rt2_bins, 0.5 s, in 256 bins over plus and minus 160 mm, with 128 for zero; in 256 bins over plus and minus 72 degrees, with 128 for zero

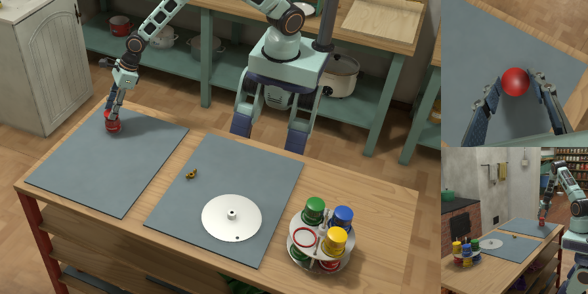R 483 -481 906, 30 -30 -90, -71 -71 0, 53. Base. Camera 1588 405 1999, -68 -28 -68, -40 91 3

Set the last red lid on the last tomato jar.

0 128 128 115 128 128 128 139 128 128 128
